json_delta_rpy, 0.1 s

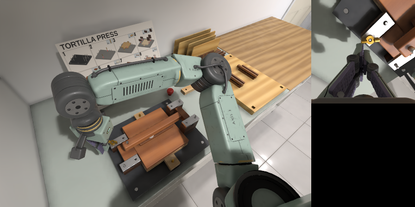R 492 312 978, 0 -1 -100, -45 -89 1, 0. Base. Camera 261 218 1444, 60 -19 -78, -26 -96 3

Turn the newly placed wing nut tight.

{"arm": {"position": {"x": 12.0, "y": -2.9, "z": -0.1}}}
